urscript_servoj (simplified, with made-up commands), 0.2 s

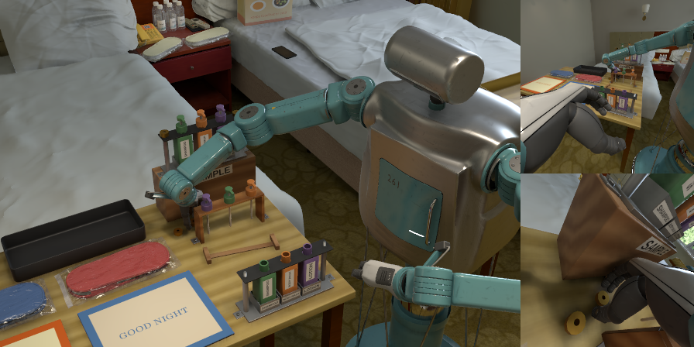R joints 70 49 -77 55 65 -106 156, 451 -516 18, 1 0 -100, -86 -51 -1, 40, tips 15 19 125, 24 74 126, 6 74 125. L joints 82 60 -72 105 129 -69 -11, 398 162 250, -55 -33 -77, -50 87 -1, 58, tips 15 -10 124, 24 -83 125, 7 -83 125. Torso joints 285. Base. Camera 1228 809 1220, -51 -65 -56, -78 62 -1
right: servoj([1.2173, 0.8538, -1.3493, 0.9661, 1.1327, -1.8442, 2.7220])
right: rq_move(149)
right: set_thumb([0.015, 0.019, 0.125])
right: set_index([0.024, 0.074, 0.126])
right: set_middle([0.006, 0.074, 0.125])
left: servoj([1.4305, 1.0527, -1.2528, 1.8248, 2.2594, -1.2000, -0.1836])
left: rq_move(101)
left: set_thumb([0.015, -0.010, 0.124])
left: set_index([0.024, -0.083, 0.125])
left: set_middle([0.007, -0.083, 0.125])
set_torso([0.285])
set_base([0.000, 0.000, 0.0000])

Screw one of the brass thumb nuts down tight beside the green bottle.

right: rq_move(199)
right: set_thumb([0.015, 0.031, 0.125])
right: set_index([0.024, 0.062, 0.126])
right: set_middle([0.006, 0.064, 0.126])
left: rq_move(100)
left: set_index([0.024, -0.084, 0.125])
left: set_middle([0.007, -0.084, 0.126])
